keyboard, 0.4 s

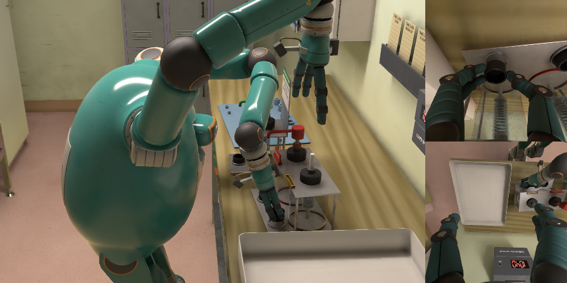R 201 419 1059, 0 100 0, -13 0 99, 126, tips 0 -75 146, 12 74 147, -12 74 147. L 170 810 1261, 34 94 -2, 2 1 100, 32, tips 0 25 145, 12 -24 147, -12 -25 147. Base. Camera 868, 0 43 90, 100 0 0

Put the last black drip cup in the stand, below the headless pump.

L> a1 f10 w1 x15
